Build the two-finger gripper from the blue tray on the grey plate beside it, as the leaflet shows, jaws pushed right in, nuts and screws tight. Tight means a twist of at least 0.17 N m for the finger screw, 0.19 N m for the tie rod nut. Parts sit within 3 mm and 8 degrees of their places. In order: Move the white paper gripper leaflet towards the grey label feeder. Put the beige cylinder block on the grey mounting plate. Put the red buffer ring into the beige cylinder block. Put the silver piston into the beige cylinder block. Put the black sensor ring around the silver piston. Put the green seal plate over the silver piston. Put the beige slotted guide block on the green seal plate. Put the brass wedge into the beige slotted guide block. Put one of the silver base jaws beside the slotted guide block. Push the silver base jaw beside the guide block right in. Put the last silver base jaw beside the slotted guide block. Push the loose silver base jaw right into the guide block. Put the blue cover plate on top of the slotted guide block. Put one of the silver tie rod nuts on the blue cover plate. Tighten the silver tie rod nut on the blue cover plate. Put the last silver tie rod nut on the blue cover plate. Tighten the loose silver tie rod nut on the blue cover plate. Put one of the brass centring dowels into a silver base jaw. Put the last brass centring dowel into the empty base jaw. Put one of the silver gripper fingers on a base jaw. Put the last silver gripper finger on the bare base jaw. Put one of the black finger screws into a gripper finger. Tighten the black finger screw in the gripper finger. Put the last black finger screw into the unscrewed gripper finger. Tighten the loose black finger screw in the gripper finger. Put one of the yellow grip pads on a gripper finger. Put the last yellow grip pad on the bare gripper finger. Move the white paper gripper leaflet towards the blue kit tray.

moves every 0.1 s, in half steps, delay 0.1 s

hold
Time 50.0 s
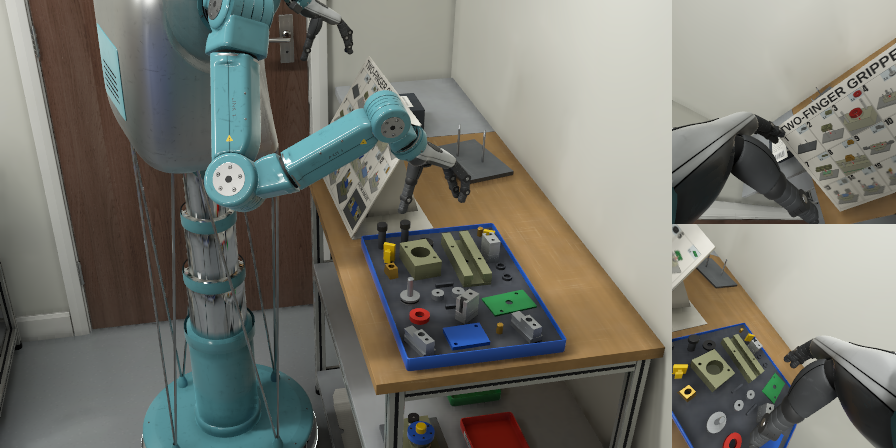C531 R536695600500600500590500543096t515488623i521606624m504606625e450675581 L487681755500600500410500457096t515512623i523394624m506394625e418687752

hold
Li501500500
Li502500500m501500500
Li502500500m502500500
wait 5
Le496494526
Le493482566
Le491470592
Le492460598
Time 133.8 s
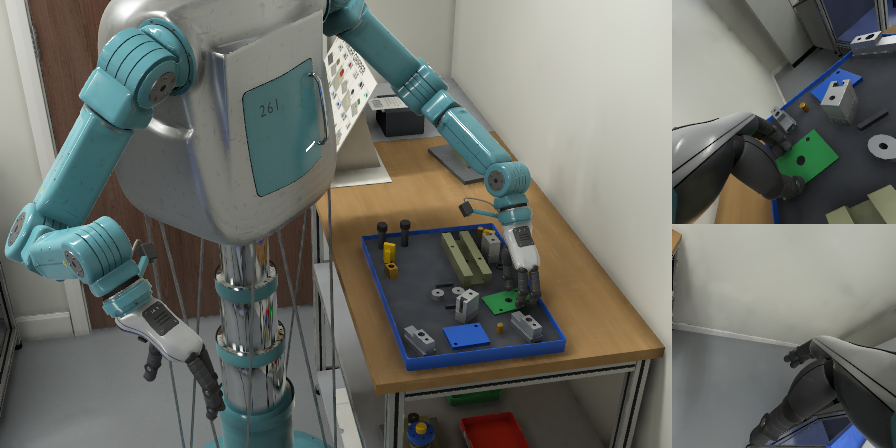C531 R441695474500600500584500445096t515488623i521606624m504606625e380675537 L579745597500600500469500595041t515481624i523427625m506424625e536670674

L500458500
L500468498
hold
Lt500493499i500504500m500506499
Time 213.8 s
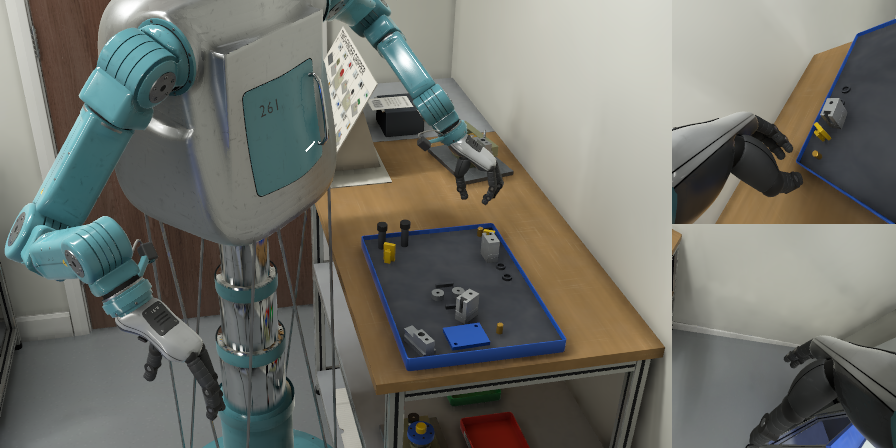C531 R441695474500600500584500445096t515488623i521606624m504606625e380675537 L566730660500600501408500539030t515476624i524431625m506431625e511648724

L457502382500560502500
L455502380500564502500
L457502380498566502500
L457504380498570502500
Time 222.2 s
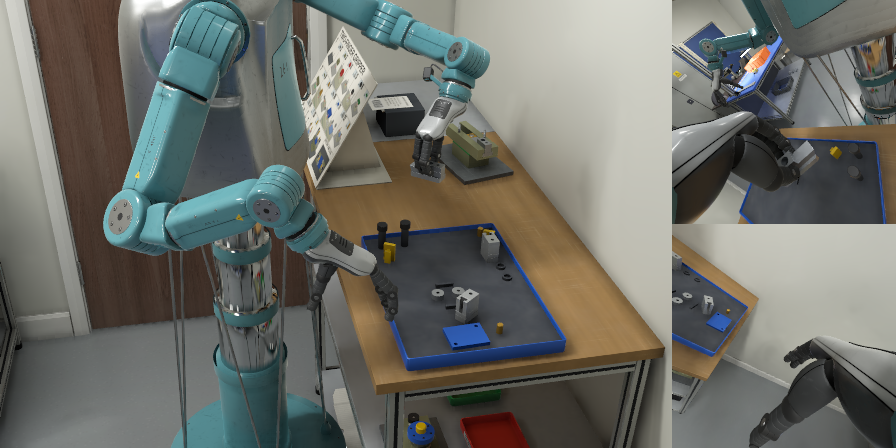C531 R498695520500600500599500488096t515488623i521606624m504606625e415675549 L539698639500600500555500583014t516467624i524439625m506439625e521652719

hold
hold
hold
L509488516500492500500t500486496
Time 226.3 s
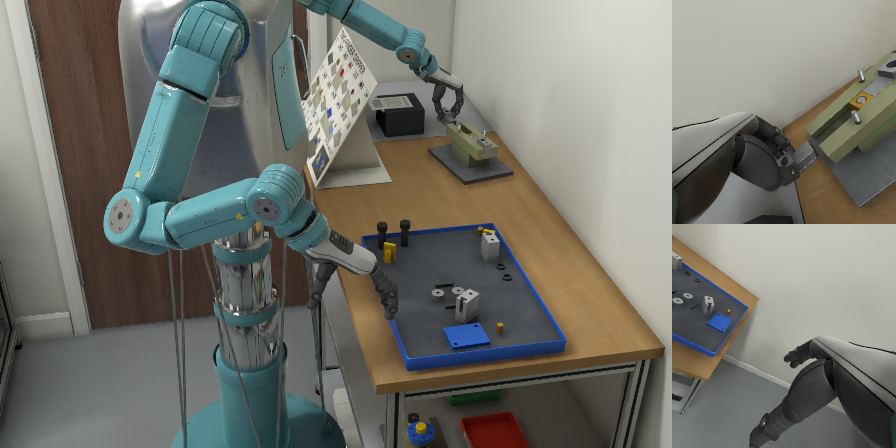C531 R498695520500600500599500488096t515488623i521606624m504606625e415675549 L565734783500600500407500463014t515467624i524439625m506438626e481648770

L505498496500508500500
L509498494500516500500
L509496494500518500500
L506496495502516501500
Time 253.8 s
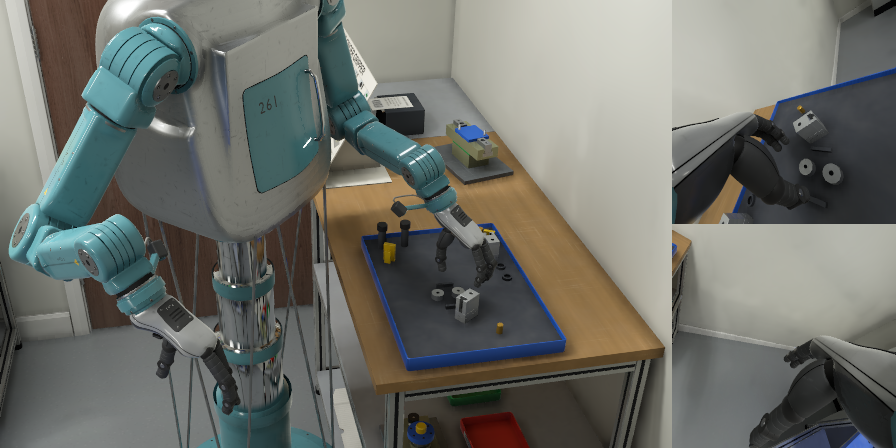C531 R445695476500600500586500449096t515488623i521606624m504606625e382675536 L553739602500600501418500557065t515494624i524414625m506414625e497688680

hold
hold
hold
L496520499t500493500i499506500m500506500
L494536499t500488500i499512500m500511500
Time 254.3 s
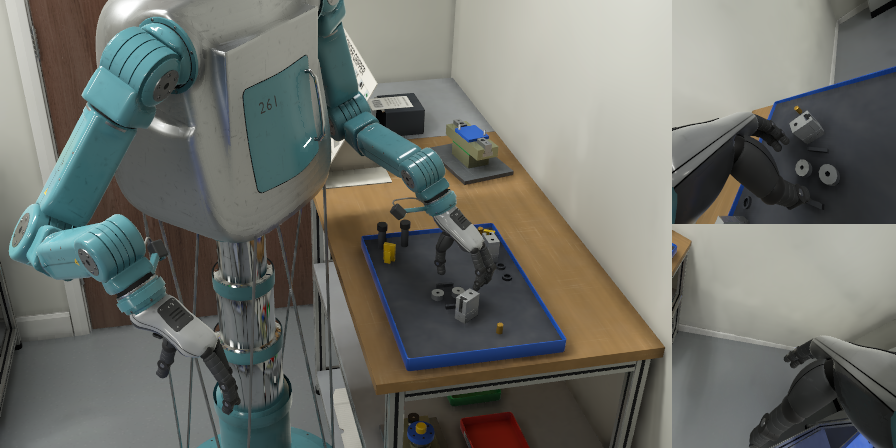C531 R445695476500600500586500449096t515488623i521606624m504606625e382675536 L553739602500600500418500557065t515494624i524414625m506414625e497688679

L496540499t500487500i500513500m500512500
L500532500t500498500i500501500m500501500
L500520500t501495500i500502500m500502500
Lt500498500i500503500m500503500
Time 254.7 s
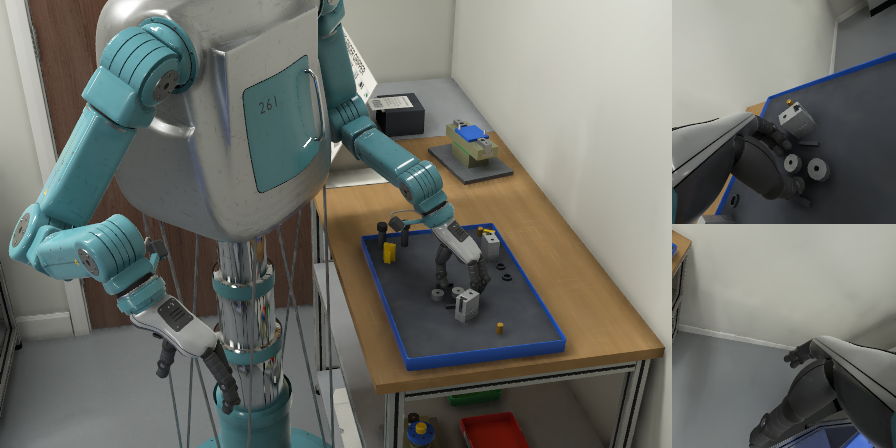C531 R445695476500600500586500449096t515488623i521606624m504606625e382675536 L552746602500600501418500557043t515482624i524425625m506424625e496688678

Lt500496500
Li500501500m500501500
Lt500493499i500502500m500503499
Lt500499500i500501500m500501500
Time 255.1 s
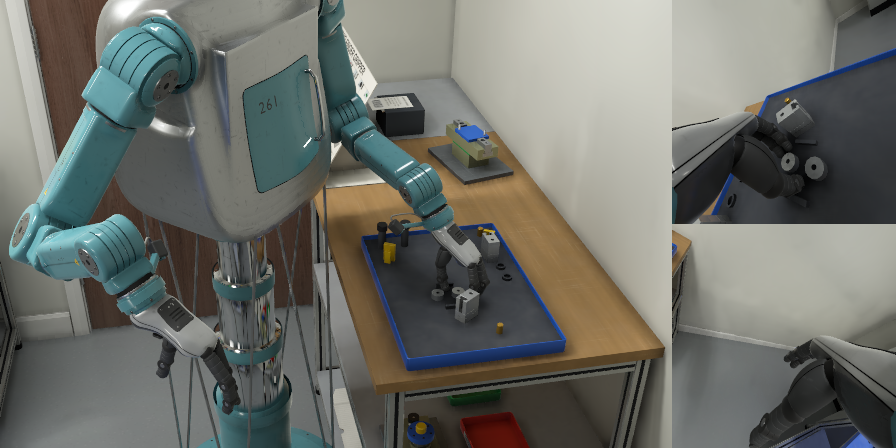C531 R445695476500600500586500449096t515488623i521606624m504606625e382675536 L552747602500600500418500557037t515479624i524427625m506427625e496688678

Lt500496500i500503500m500503500
Li500504500m501504500
Lt500496500i500504500
Lt500496500i500505500m500504500
Lt500496500i500505500m500504500
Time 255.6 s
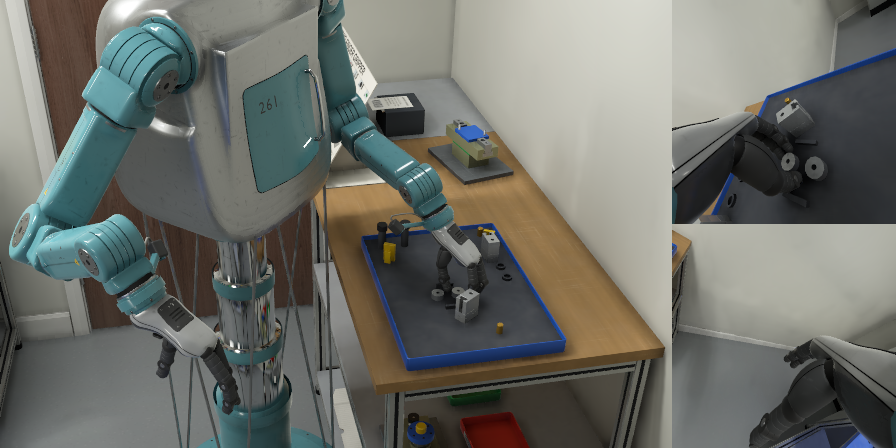C531 R445695476500600500586500449096t515488623i521606624m504606625e382675536 L552747602500600500418500557028t515474624i524432625m507432625e496688678

Lt500496500i500505500m500504500
Lt500496500i500505500m500504500
Lt500501500i500499500m500504501
Lt500499500i500502500m500500501
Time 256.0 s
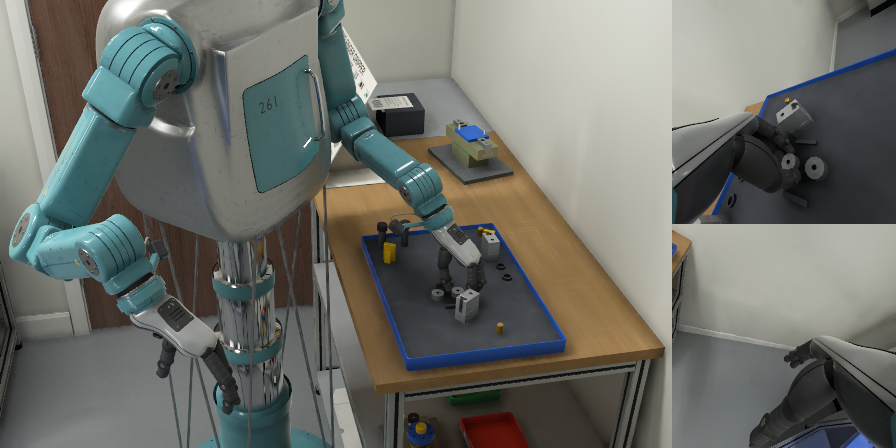C531 R445695476500600500586500449096t515488623i521606624m504606625e382675536 L552747602500600500418500557020t515471625i524436626m507437625e496688678

Lt500495499i499504499m500500499
Lt501491498i499505499m500502498
L504490503t501493498
L509470506t501493498
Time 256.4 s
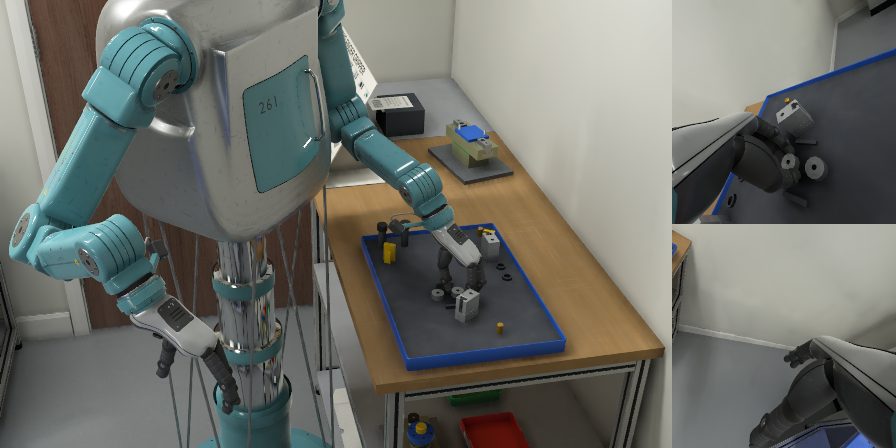C531 R445695476500600500586500449096t515488623i521606624m504606625e382675536 L552746602500600500418500557019t515470624i524437626m507437625e496688678

L530458522498496500500
L562462547498492500500t501493498
L585470566500490500500i499505498
L594472571502490500500t500492498
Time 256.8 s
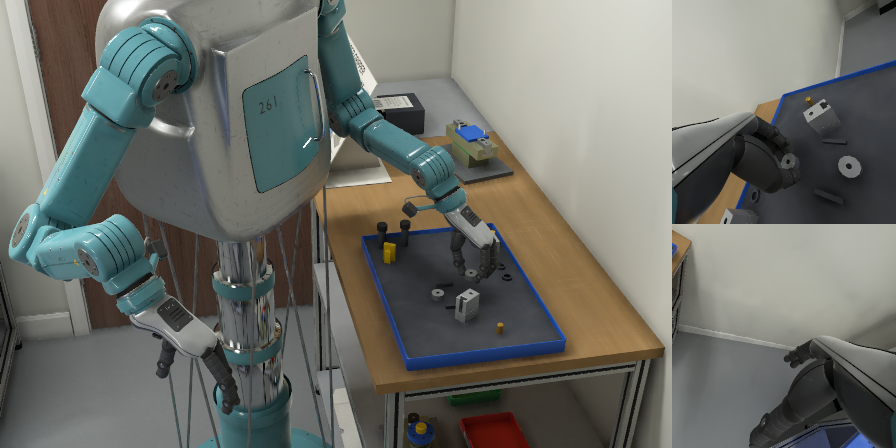C531 R445695476500600500586500449096t515488623i521606624m504606625e382675536 L563739611500600500415500553018t515470624i524437626m507437625e502685684

L593472575500488500500
L590472581500484500500m499503499e545470539
L585472586500480500500t501492498
L582474591500478500500
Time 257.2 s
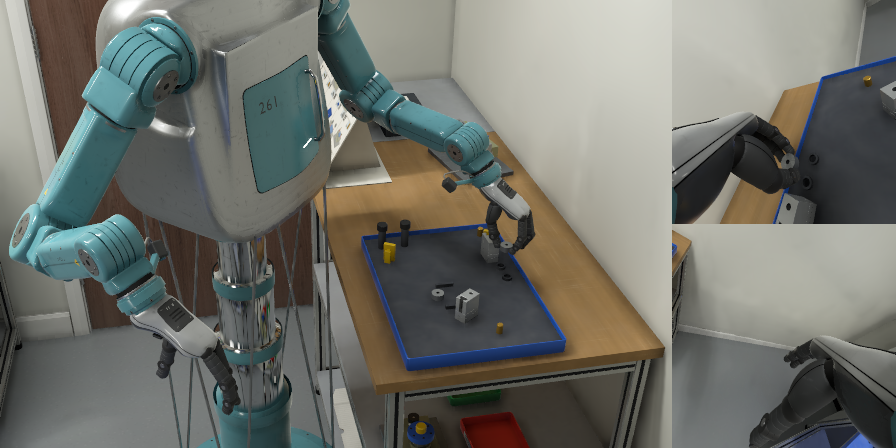C531 R445695476500600500586500449096t515488623i521606624m504606625e382675536 L582733628500600500410500543018t515470624i524437625m506437625e511679692

L575474594500474498500m500503499
L568474599500470498500
L561478604502466500500t501491498
L554478608500460500500
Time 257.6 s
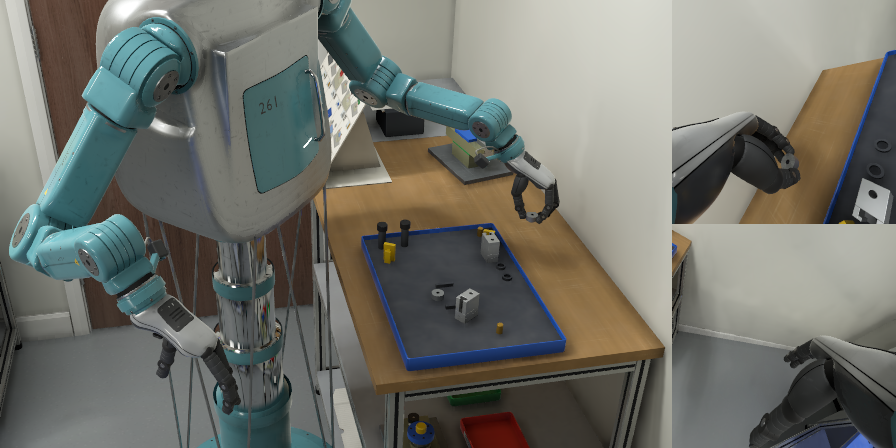C531 R445695476500600500586500449096t515488623i521606624m504606625e382675536 L597728649500600500403500523018t515470624i524437625m506437625e515675697

L545478613500456498500i499506499m500504499
L534482617502452500500
L526484619502448500500t501491498
L517486622500444500500
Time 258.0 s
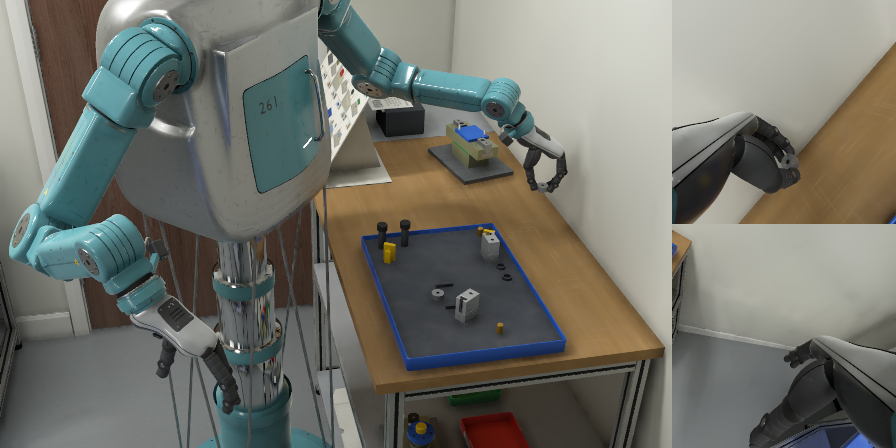C531 R445695476500600500586500449096t515488623i521606624m504606625e382675536 L605724673500600500401500488018t515470624i524437626m506437625e514672702

L505488623500440500500
L494490623502438500500
L486494622502436500500
L479496620502434500500
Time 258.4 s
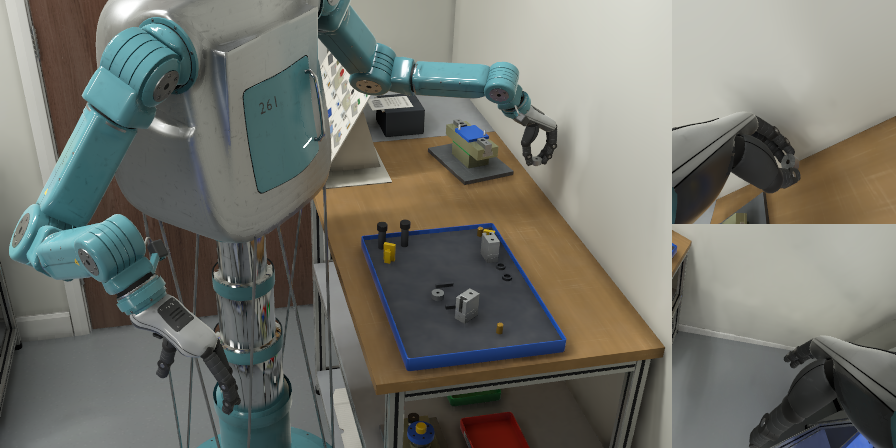C531 R445695476500600500586500449096t515488623i521606624m504606625e382675536 L604721699500600499416500446018t515470624i524437626m506437625e512672704

L469498618502432500500e494496509
L463498617502430500500
L457500616502430500500
L450502612502430500500
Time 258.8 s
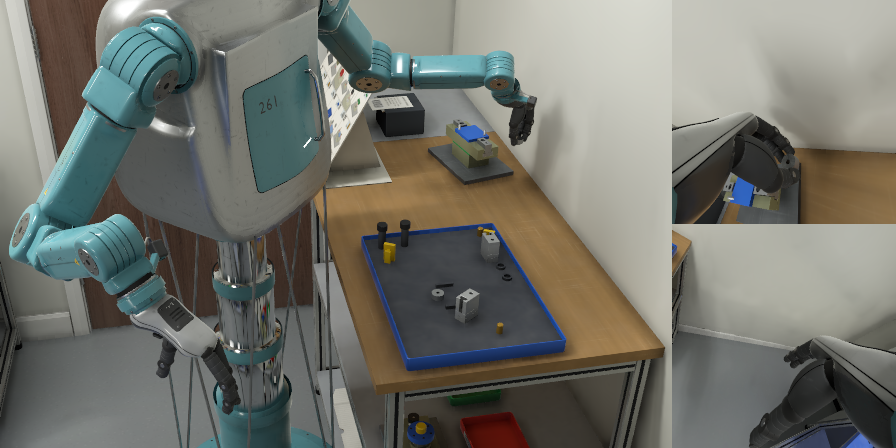C531 R445695476500600500586500449096t515488623i521606624m504606625e382675536 L597721724500600499452499412018t515470624i524437626m506437625e511671706

L448504608502430500500
L449504602502434500500
L458508579500448500500
L474518550502468500500
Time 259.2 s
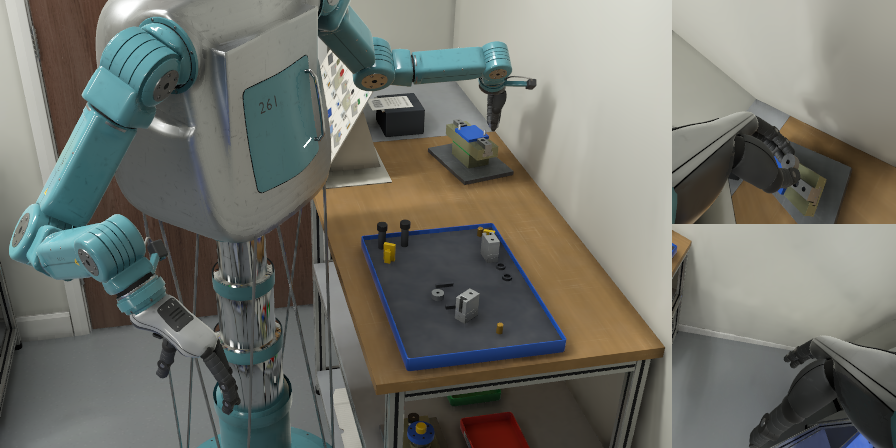C531 R445695476500600500586500449096t515488623i521606624m504606625e382675536 L588722744501600499492499400018t515470624i524437626m506437625e512670706

L487520524502484500500
hold
hold
hold
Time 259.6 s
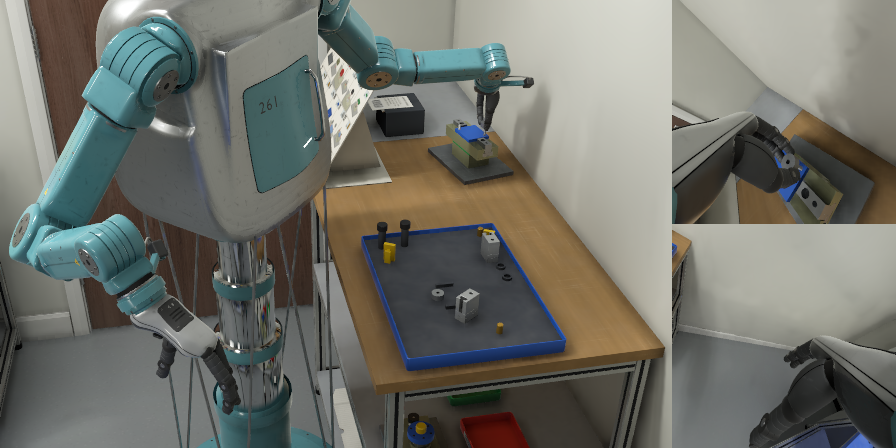C531 R445695476500600500586500449096t515488623i521606624m504606625e382675536 L585725748501600500503500400018t515470624i524437626m506437625e514669706

L500506500502500498500
L500510498
L500510498502500498500
L500508500
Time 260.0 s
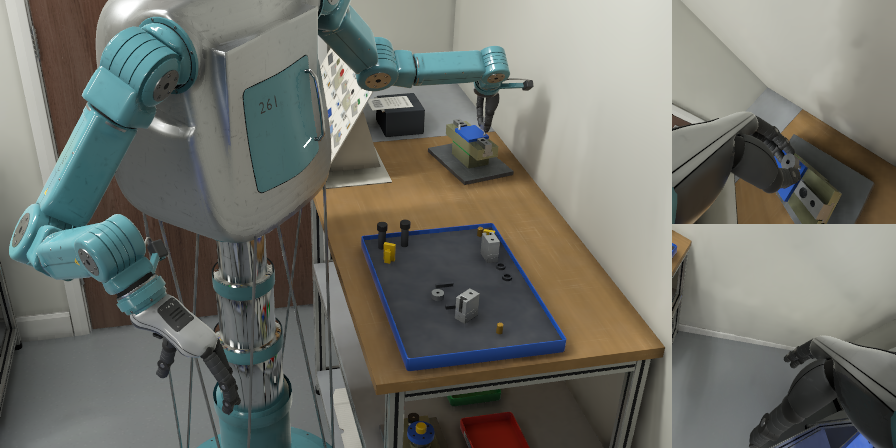C531 R445695476500600500586500449096t515488623i521606624m504606625e382675536 L585726748502600501503501400018t515470624i524437626m506437625e514670705

L500508500
L500508500
hold
L500504500
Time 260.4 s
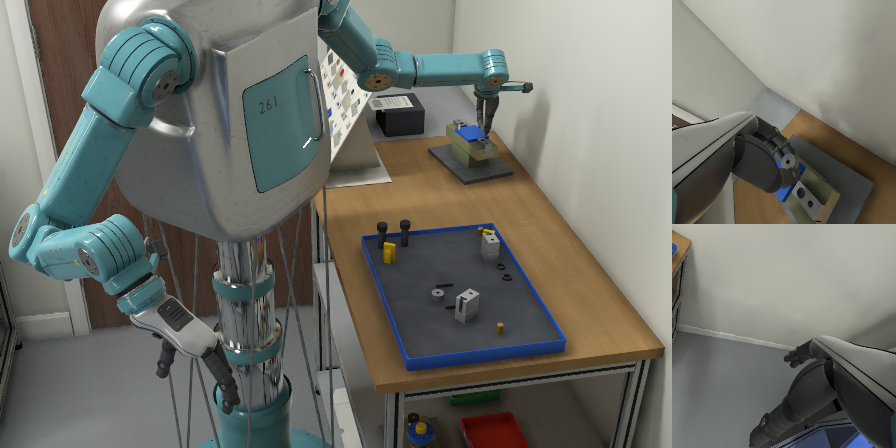C531 R445695476500600500586500449096t515488623i521606624m504606625e382675536 L585727748502600501503501400018t515470624i524437626m506437625e514670705

hold
hold
L500506500
L500510500
